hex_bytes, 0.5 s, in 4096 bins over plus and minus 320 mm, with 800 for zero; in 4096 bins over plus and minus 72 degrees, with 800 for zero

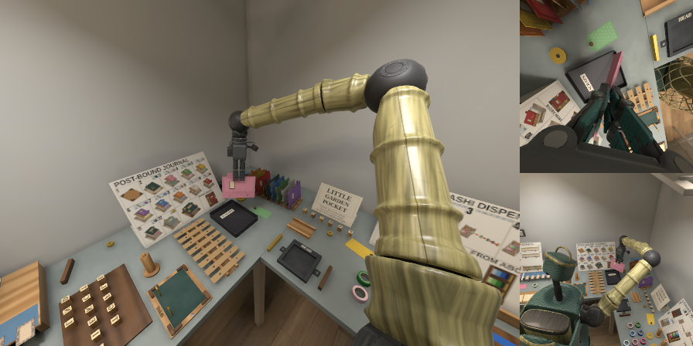R -92 394 655, -5 98 -17, 15 -16 -98, 4. Base. Head -29 30. Camera 634, 0 50 87, 100 0 0

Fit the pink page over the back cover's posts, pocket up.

627B0A95C6B566E9C1FFF800800800800800
